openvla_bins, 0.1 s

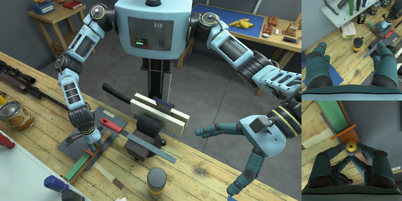R -250 200 740, 0 65 76, -51 -65 56, 20, tips 18 -19 131, 19 17 131, -19 5 131, -19 -7 131. L 153 132 365, -71 60 38, -31 -74 60, 112, tips 19 66 131, 19 -66 131, -19 -66 131, -19 66 131. Base. Camera 753, 0 -64 -77

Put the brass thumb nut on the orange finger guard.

129 130 127 129 145 149 11 128 128 128 128 130 129 128 130 129 128 126 129 128 128 128 128 128 128 255 128 128 128 128 128 128 128 128 128 128 128 128 128 128 128
